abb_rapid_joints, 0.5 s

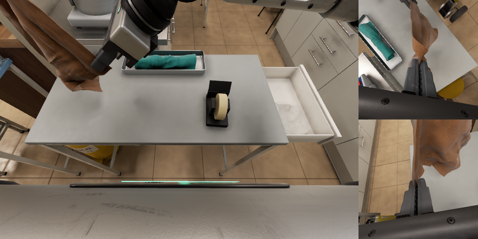R joints 90 18 -84 110 95 -46 -2, 334 152 1050, -7 77 -64, 100 7 -3, 2. L joints 115 63 -80 93 122 -110 -102, 391 285 1170, -3 -33 -94, -58 78 -25, 2. Torso joints 396. Base. Head 0 62. Camera 104 0 1250, 47 0 -88, 0 -100 0
T_ROB_R: MoveAbsJ [89.9,18.0,-83.5,110.2,95.1,-45.6,-1.9], vmax, fine, tool0;
T_ROB_R: g_MoveTo 1.9;
T_ROB_L: MoveAbsJ [114.8,63.3,-80.3,93.5,122.5,-110.0,-102.1], vmax, fine, tool0;
T_ROB_L: g_MoveTo 2.2;
Set_torso [395.9];
Set_base [0.0,0.0,0.0];
Set_head [0.1,62.0];

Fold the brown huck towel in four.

T_ROB_R: MoveAbsJ [99.4,19.8,-82.6,109.1,104.3,-60.3,-1.9], vmax, fine, tool0;
T_ROB_R: g_MoveTo 0.0;
T_ROB_L: MoveAbsJ [113.5,69.7,-84.2,98.9,126.7,-103.1,-85.7], vmax, fine, tool0;
T_ROB_L: g_MoveTo 1.0;
Set_head [0.3,61.9];
